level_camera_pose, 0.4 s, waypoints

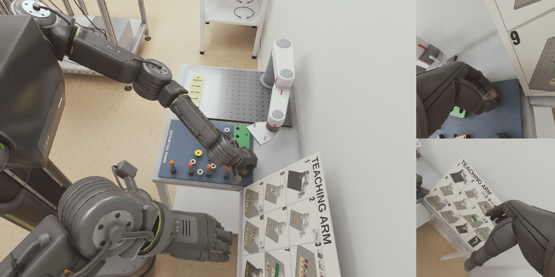R -12 452 111, 0 100 0, 100 0 7, 81, tips 13 -10 103, 18 89 104, 3 90 105, -11 90 102, -24 88 86. L 143 784 417, -1 100 1, -88 0 -48, 15, tips 13 -23 105, 20 -51 105, 5 -51 105, -8 -34 56, -18 -33 50. Base. Camera 807, 2 82 57, 100 -2 0
R497613278500600500600500507081t500500500i500500500m500500500r500500500l500500500 L536696354499600501412500452015t500500500i500500500m500500500r500500500l500500500 B500500500

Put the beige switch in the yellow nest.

L535692355500600500413500451000t501487496i499507499m500503498r500500497l501500497
